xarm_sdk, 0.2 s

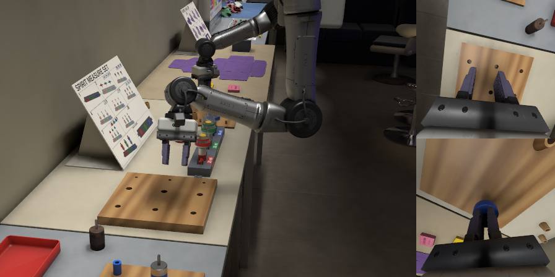R 381 -455 87, 0 -1 -100, 70 72 0, 11. L 313 445 160, -1 44 -90, 100 3 0, 37. Base. Camera 56 1659 701, 13 -92 -36, -99 -15 2
right.set_servo_cartesian([381.0, -455.3, 87.1, -179.8, 0.3, 135.6])
right.set_gripper_position(99)
left.set_servo_cartesian([313.0, 444.6, 159.9, 179.8, -25.8, 91.8])
left.set_gripper_position(336)
base.move(0.0, 0.0, 0.0)

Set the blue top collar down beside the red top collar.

right.set_servo_cartesian([366.8, -400.3, 115.5, -179.8, -0.2, 146.3])
right.set_gripper_position(3)
left.set_servo_cartesian([312.6, 445.6, 160.1, 179.8, -25.9, 91.8])
base.move(0.0, 0.1, 0.0)
